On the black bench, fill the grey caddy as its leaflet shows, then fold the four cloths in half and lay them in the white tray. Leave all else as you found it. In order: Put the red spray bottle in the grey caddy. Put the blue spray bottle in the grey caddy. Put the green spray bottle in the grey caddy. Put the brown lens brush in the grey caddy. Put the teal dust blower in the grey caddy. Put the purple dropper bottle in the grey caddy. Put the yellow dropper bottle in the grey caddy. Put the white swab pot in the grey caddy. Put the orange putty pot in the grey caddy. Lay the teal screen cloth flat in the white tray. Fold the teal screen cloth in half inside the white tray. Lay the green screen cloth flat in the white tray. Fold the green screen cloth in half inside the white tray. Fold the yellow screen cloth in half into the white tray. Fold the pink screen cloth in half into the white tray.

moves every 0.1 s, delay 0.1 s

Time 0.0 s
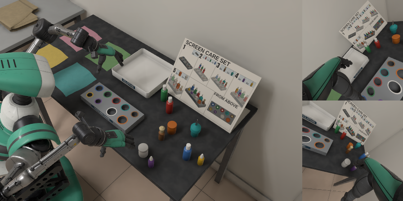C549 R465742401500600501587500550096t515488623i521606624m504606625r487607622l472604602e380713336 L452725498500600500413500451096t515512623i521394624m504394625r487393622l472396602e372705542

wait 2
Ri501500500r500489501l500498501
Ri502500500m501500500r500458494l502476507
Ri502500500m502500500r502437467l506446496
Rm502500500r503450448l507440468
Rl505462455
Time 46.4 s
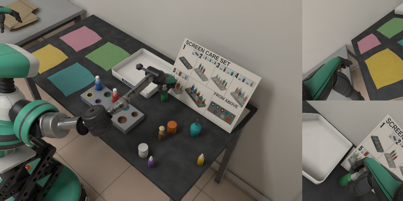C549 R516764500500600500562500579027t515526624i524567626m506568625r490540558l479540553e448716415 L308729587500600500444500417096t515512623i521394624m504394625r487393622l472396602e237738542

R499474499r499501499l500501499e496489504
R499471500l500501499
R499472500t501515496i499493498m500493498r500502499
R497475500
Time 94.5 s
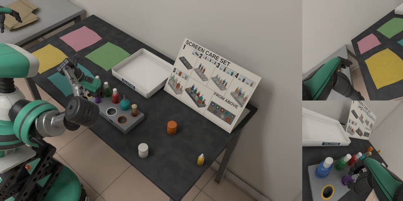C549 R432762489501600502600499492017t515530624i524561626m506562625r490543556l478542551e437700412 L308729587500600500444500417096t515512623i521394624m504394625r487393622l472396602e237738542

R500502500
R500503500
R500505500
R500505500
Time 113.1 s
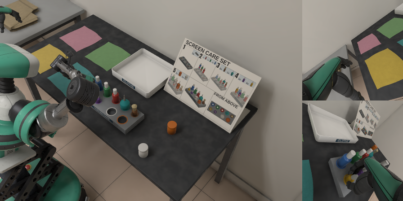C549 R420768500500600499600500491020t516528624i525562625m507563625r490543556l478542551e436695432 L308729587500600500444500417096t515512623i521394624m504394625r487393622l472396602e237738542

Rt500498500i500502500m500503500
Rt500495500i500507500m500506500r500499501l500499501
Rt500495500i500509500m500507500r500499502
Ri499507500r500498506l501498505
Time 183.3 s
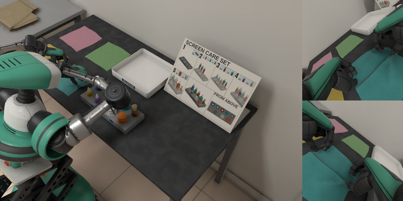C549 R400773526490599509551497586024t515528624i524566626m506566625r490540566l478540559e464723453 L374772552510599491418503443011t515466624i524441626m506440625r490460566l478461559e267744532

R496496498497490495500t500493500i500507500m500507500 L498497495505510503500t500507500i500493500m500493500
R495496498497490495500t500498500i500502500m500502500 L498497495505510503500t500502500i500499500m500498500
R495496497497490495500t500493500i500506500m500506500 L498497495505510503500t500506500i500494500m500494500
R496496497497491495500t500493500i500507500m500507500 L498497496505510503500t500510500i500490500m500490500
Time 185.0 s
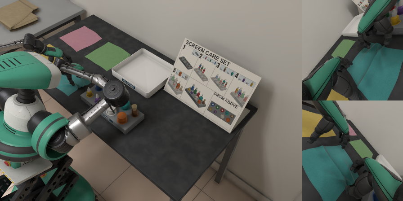C549 R397770524501600501531498595048t515516624i524578626m506578625r490540566l478540559e463721454 L373770549502600500407502463096t515512623i521396625m504394626r486404624l472410609e267743533

hold
hold
Rt500497501i500504501m500502500r500500501
Rt500488501i499512501m499509501r500498512l501498506
Rt500479500i498521500m499518501r498512541l501500526
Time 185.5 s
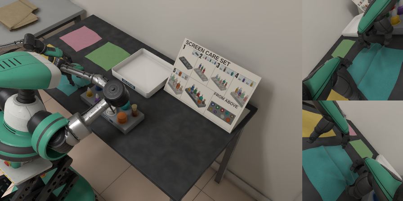C549 R397770524501600501531498595049t515515624i524579626m506579625r490540566l478540559e463721454 L373770549502600501407502463096t515513623i521394624m504394626r488394622l472396603e267743533

Rt501477498i497521498m498523500r495543553l497523546
Rt501484498i498512498m498518499r497567538l492559538
Rt500492498i499506498r500549514l493562515
Rr502526500l496536497
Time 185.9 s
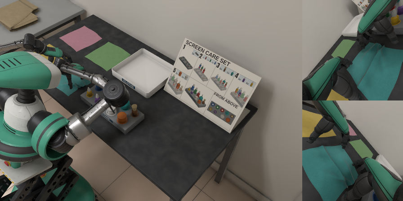C549 R397770524501600501531498595093t515493624i522602625m505600626r487565618l478549600e463721454 L373770549502600501407502463096t515513623i521394624m504394626r488394622l472396603e267743533

Rr501509499l500514493
Rr500505499
Rl500505497
hold
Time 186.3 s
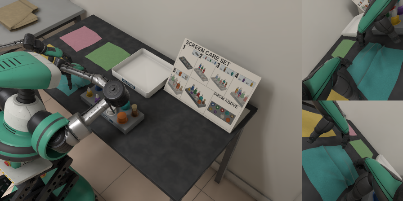C549 R397770524501600501531498595096t515488623i521606624m504606625r488606622l473601604e463721454 L373770549502600501407502463096t515513623i521394624m504394626r488394622l472396603e267743533

hold
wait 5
R500500500t500506502i500494502m500496500r500495500l500498501e500497500 L500500500t500495501i500501500r500503500l500501501
R500502500t500508502i500492502l500496502e500497499 L500501500t500494502i500503501m500503500r500502500l500502501
R500502500t500507501i500493501m500495500r500495500 L500502500i500505501m500505499r500504500l500503502
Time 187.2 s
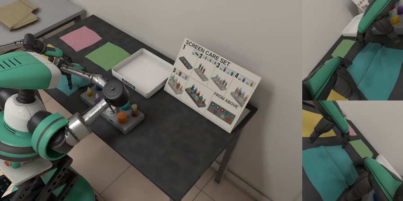C549 R397770524501600501531498595096t515489623i521604624m504605625r488605622l472602604e463721454 L373770549502600501407502463096t515511623i521395624m504394626r488395622l472397603e267743533

R501502500t500505500i500496500m500495500r500495500l500498501 L500503500t500495501i500507501m500504500r500504500
R501502500t500503500i500498500m500495500r500495500 Lm500505500
R500503500500499500500t500504500i500496500m500495500r500495500l499499501 L500502500t500499500i500501500m500501500r500506500l500504502
R500502500m500495500r500496500 L500502500500499500500t500492501i500504501m500503500l500504502
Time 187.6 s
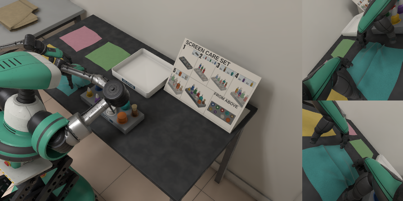C549 R398771524501600501531498595084t515498625i521596626m504598625r488597622l473596607e463721453 L373772549502600500407502463088t515504625i521402626m504400625r488400622l472400604e267743533

R500502500t500503500i500499500m500499500r500495500l500498501 L500502500t500498500i500504500m500504500r500503500l500502501
R501502500t500510501i500496501m500498500l500498501 L500502500t500498499m500505500r500504500l500503501
R500502500t500503500i500497500m500496500r500496500 L500502500t500500499i500502499m500505500l500503502
R500502500t500502500m500495500r500497500l500497501 L501502500t500498499i500503500m500505500r500504500l500502501
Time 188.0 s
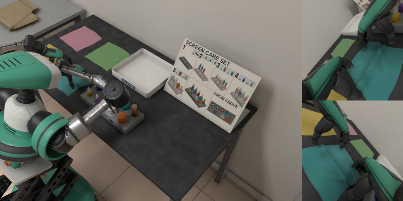C549 R398773524501600501530498595073t515505625i521592626m504594625r488592622l472594608e463721453 L373773549502600500408502462080t515501625i521406626m504404625r488406622l472404607e267744533

R500502500t500500499m500495500r500495500l500496501 L501502500t500496500i500505500m500505500r500504500l500502501
R501502500t500502500i500498500m500495500 L500502500t500495500i500505500m500505500r500504500l500505502
R501502501500499500500t500503500i500497500m500495500r500496500l500496501 L500502500t500495500i500504500m500505500r500504500
R501502500t500504500m500496500 L500502500t500496500i500504500m500505500r500504500l500505501
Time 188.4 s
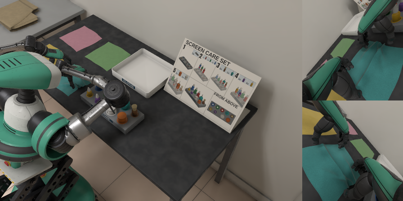C549 R398773524501600501530498595068t515506625i521590626m504588625r488587622l472589609e463722454 L373774550502600500408502462071t515497624i521411625m504410625r488410622l472407608e267744533

R500502500i500497500m500495500r500496500l500496500 L500502500500499500500t500496500i500505500m500505500r500504500l500505500
R500502500t500503500i500497500 L500502500t500496500i500505500m500505500r500504500l500504500
R500502500t500504500m500495500r500495500l500496500 L500502500t500496500i500505500m500505500r500505500l500505500
R501503500i500497500m500497500 L500503500t500496500i500504500m500505500r500505500
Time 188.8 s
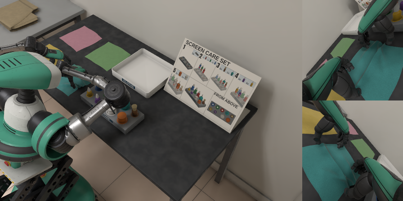C549 R398775525501600501530498596059t515510625i521585626m504582625r488583622l472584609e464722454 L373775550502600500408502461059t515491624i521417625m504417625r488416622l472415609e267744533

R500503500t500503500i500497500m500497500r500497500l500497500 L500503499t500496500i500504500m500504500r499505500l500503500
R500503500t500503500i500496500 L500503499t500496500i500502500
R500504500t500504500i500496500m500498500r500498500l500498500 L500504500t500496500i500502500r500502500l500502500
R500505500i500496500 L500505500t501489499i500506499m500503499
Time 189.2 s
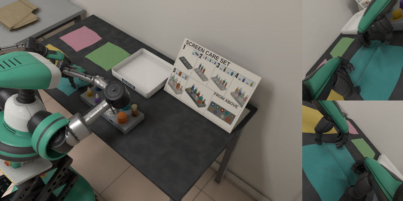C549 R398776525501600501530499595051t515514625i521581626m504579625r488579622l472581609e464723454 L373776550502600500408502461050t515486624i521422625m504421625r487421622l472419609e267744533

R500505500t500504499m500498499 L500505500t500499500i500501500m500501500
R500504500t501509499i500495499m500497499 L500504500t500501500
R500504500t500499500i500499500m499500500 L500504500
R500504500m500501501 L500503500t500501500
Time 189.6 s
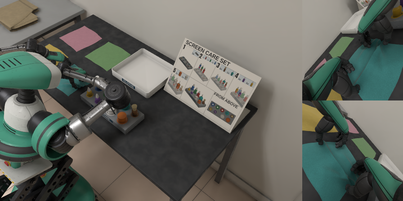C549 R398778525501600501530498595040t516521624i521576625m504576625r488578622l472580609e464724454 L374778550502600500408502461045t515483624i521423625m504422625r488422622l472420609e267744532

R500503500i500501500 L499503499
R500502499
L500502500
Rt500496501
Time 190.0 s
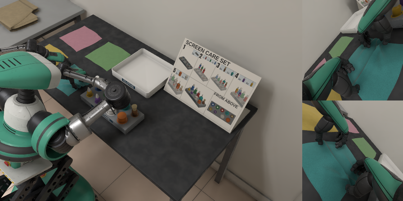C549 R398779525500600502530498595043t515519624i521577625m504577626r488578622l472580609e464725454 L373779550502600501408502461045t515482624i521423625m504422625r488422622l472420609e266744532

Rt500495501
Rt500494500 Lt500501501
Rt500493500 L500502500501500499500
Rt500497500m500499500r500497500l500498500 L499502500501500498500t500499501i500502500m500502500r500502500l500502500
Rt500504500i500498500m500498499r500494500l500494500 L499503500t500496500i500503500r500507500l500506500
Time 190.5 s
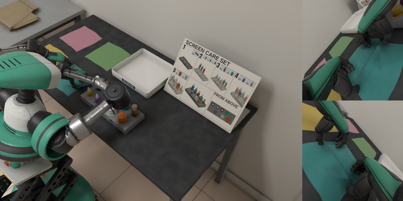C549 R398779525500600501530498595043t515519624i521577625m504577626r488578622l472580609e464725454 L374779550502600501408502461046t515483624i521423625m504422625r488422622l472420609e267744532

Rt500509499i500495499m500497499 Lt501490498i500506499m500503499l500506500
R500502500t500510498i500494499m500497499 Lt500499500i501500500m500501500r500500499l500499500
Rt501508499r500498500l500498500 Li500498500r500497500
Rt501509499i500496500m500497500r500497500l500497500 Lt500499500i500499500r500501500l500501500
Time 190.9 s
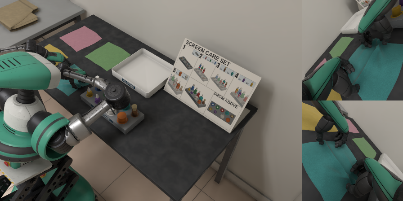C549 R398779524500600501530499596035t515524623i521573625m504575625r488572622l472574609e464725454 L373779549503600501408503461040t515481624i521427625m504425625r488427622l472425609e266744531

Rt501506499 Lt501493499i500504500m500501500r500505500l500506500
Rt501512498i500495500m500496500r500497500l501497500 Lt501487498i500507499m500503499
Rt501508498m500496499r500497500l501497500 Lt502480496i500510498m500505499r500503500
Rt500503500i500498500m500497500r500497500l500497500 Lt502477495i499509498m500505499r500502500l501502500
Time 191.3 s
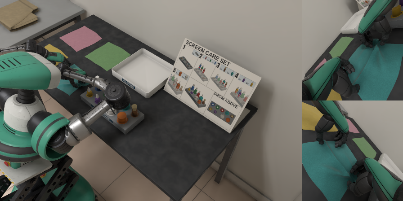C549 R398779524501600501530499596023t516531622i521568625m504571625r488569622l472571609e464725454 L373779549503600501408503461038t515481624i521429625m504426625r488430622l472428609e266744532

Rt499498501r500497500l500497500 Li500507499m500505499r500503500l501503500
Rt499496502r500497500l500497500 Lt499513503i500493502m500499501r500497500l500497500
Rt499496502i500501501l500497500
Rt499495501m500499500r500498500 Lt499515504i500491502m499497502
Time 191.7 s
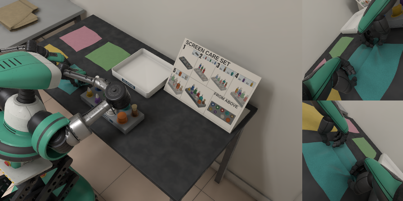C549 R398779525501600502530498596017t516535622i521566624m504568625r488565622l472567609e464725454 L374779550503600501408504461014t516463621i521437624m504431624r488431622l473430609e266744531

Rt499495501i500501500 Li500498501m500501501r500501500l500501500
Rt499493501i500501500m500500501r500502500l500502500 Lt499508502i500501500m500502500
Rt499492501i500502500m500501500r500505500l500505500 Lt499509502
Rt499491501i500502500m500502500r500506500l500506500 Lt499510502
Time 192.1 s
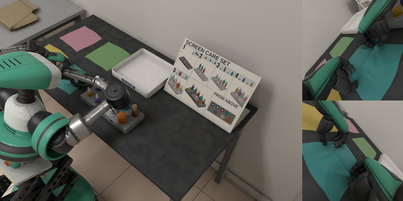C549 R398779525501600502530498595020t516533623i521567625m504568625r488564622l472566609e464725454 L374779550504600501408504461026t516471623i521429626m504430626r488429622l472428609e266744531

Rt499494502i500500501m500499500r500502500l500502500 Lt499503501i500502500m500501500r500505500l500505500
Ri500501500m500501500r500498500l500498500 Lt500497499i500504499m500502499r500506500l500506500
Rt500502500i500498499m500499500r500495500l500495500 Lt500492498i500507499m500504499
Rt501507498i500494498m500497499r500495500l500495500 Lt501492498i500506499r500503500
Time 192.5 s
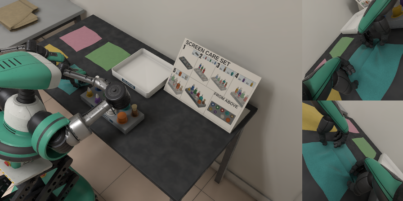C549 R398779525501600502530498595023t515530624i521568626m504568625r488568622l472570610e464725454 L374779550503600501408504461023t515470623i521432625m504431625r488434622l472432609e266744531

Rt501505499i500495500m500497500 Lt500494499l500501500
Rt501509497i500495499m500497499 Lt501492498i500504499m500503500r500502500l500502500
Rt502513496i500494498m500496499r500499500 Lt500497500i500502500m500502500r500502500l500503500
Rt502514496i500493498m500496499r500498500l501498500 Lt501492498i500505499m500504500r500502500
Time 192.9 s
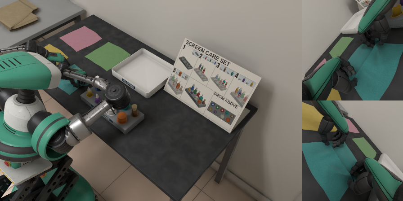C549 R398779525501600501530499596014t515535622i521563624m504566624r488563622l472565610e464725454 L373779550504600501408504461011t516462622i521438624m504435624r488437622l472435609e266744531

Lt500493497i500506498m500504499r500502500l501502500
Rt500506498i500496499m500497499r500498500l500498500 Lt500492497i500507498m500505499r500503500l501503500
Rt500506498i500494499m500497500r500498500l500498500
Rt500507498m500497500r500498500l500498500 Lt500495499
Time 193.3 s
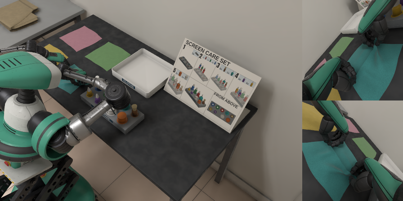C549 R398779525501600501530499595001t517545620i521559623m504562624r488561622l473563610e464725454 L374779550504600501408504461000t517455619i521443623m504438624r488439622l472437609e266744531

Rm500497499r500498500l500498500 Lt501494498i499504499m500503499r500502500l500501500
Rt501509497i499493498m500496499r500497500l500497500 Lt501494498i499505499m500503499l500502500
Ri499492498 Lt501494498m500503500r500502500
Rm500496499 L500500500i500506498m500502500l500502500
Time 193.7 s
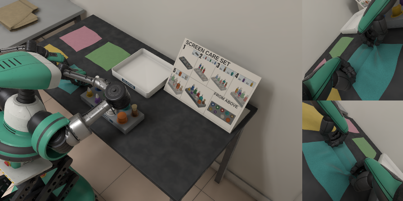C549 R398779525501600502530498595000t516545621i521559624m504561624r488558622l472560610e464725454 L373779550504600501408504461000t516453619i520443624m504442623r488442622l473440609e266744531

Rt501510496i500491497m500495499r499499500l500499500 Lt501493498i500507498m500502500r500502500l500502500
Rr499499500l500499500 Li500508498m500502500r500502500
Rt501511496r500498500 Lt499508504i500500501m500501502r500505500l500505500
Ri499491497l500499500 Lt499507504i500501501m500501502r500505500l500506500
Rt501512495i499490497m501495498l500499500 Lt500504503i500502501m500502501r500505500l500506500
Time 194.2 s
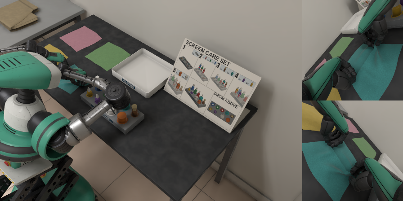C549 R398779525501600502530498595000t517544621i521558625m504559625r487556622l472558610e464725454 L373779550504600501408504461000t515454621i521444624m504445624r488446622l472444610e266744531

Rl500499500 Li500503501m500504501r500505500l500505500
Rr500499500 Lt500499501i500504500m500505500
Rm500495498l500499500 Lt500498501i500506500m500505500
Li500507499m500501500
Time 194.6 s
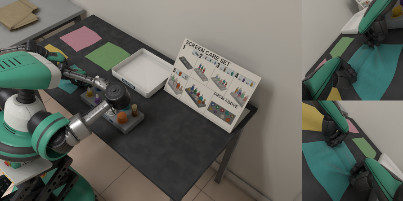C549 R398779525500600502530498596000t517544622i521558625m505559625r488554622l472557610e464725454 L374779550504600502408504461000t515457624i521446626m504448626r488452622l472451610e266744531

Lt500496500i500507498m500500499
Ri500489496 Lt501493497m500504498
Lt502485494i499510496m500507498
Lt503476490i498515494m501510497
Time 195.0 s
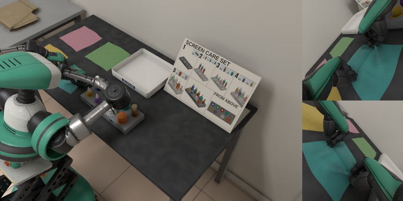C549 R398779525501600502530498596000t517544622i521558625m504558625r488554622l472556610e464725454 L374779550504600502408504461000t515456625i522448626m504449625r488453622l472451610e266744531

hold
Rt500513495
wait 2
Rm500495498r500499500l500499500 Lt504476490i498515494m500507496
L499501500t503479492i498513495m500506497l500499500
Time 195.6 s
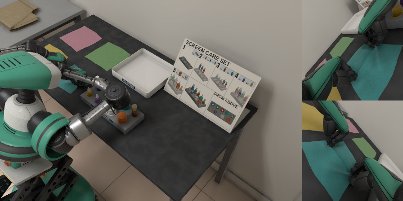C549 R399779525501600502530498595000t517544622i522558625m504557624r488554622l472556610e464725454 L374779550504600502408504461000t514455625i521449626m504452626r488453622l472451610e266744531

L499499500t502491496i500503499m500500498r500495500l500496500
L500496500t502501499i501498500m501497499l500497499
L500493499t502510500i500495500m500491500r500492500l500492500
L500491499501500498500t501504500i500497500m500497500r500498500l500496500
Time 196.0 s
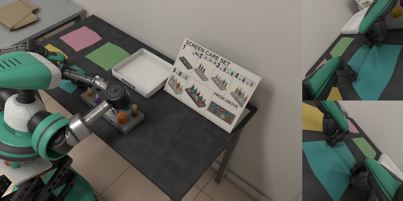C549 R399779525501600502530498595000t517544622i522558625m504557624r488553622l472555609e464725454 L373778550503600501408504461000t514456624i521448626m504450625r488448622l472448609e266744531

L499490500502499496500t501507500i500493500m500493501r500494500l500494500
L499493500502499496500t501502500m500498500r500497500
L499498499t500508500i500493499m500492500r500492500l501493500
L500502498500500499500t500502500i500497499m500498500r500497500l500497500
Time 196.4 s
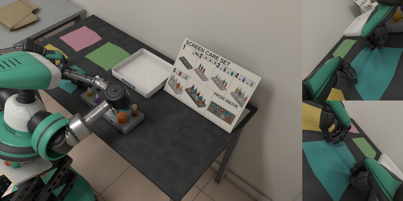C549 R398779525501600502530498595000t517544622i522558625m504557624r488553622l472555609e464725454 L373774550508600504409509460006t515463624i521443626m504443625r488443622l472441609e264744530

L501505499t500507500i500494500m500493500r500493500l500493500
L501506500t500503500i500496500m500497500r500497500l500496500
L502506501t500508500i500492500m500492500r500492500l500491500
L502506501t500503500i500497500m500497500r500497500l500497500
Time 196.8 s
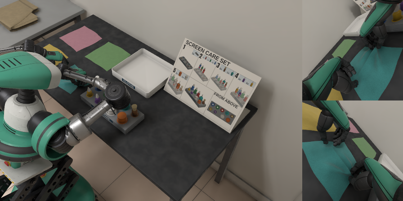C549 R399779525501600502530498595000t517544622i522558625m504557624r488553622l472555609e464725454 L374776549508600503409509460018t515470624i521437625m504436625r488436622l472434609e264744529

L502505501t500507500i500493500m500493500r500493500l500493500
L502503501t500506500i500494500m500494500r500495500l500494500
hold
L500500499m500498500l500498500
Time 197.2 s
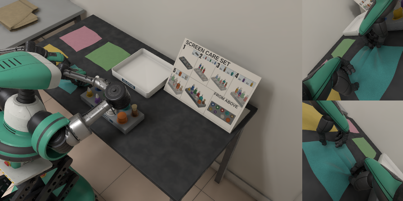C549 R399779525501600502530498595000t517544622i522558625m504557624r488553622l472555609e464725454 L375778550508600503409509460033t515477624i521429625m504428625r488428622l472426609e264744530

Lt500504500i500497500m500497500r500497500l500497500
L499500498t500506500i500496500m500496500r500496500l500496500
L499500497t500506500i500495500m500496500r500495500l500496500
L499500496t501505500m500497500l500497500
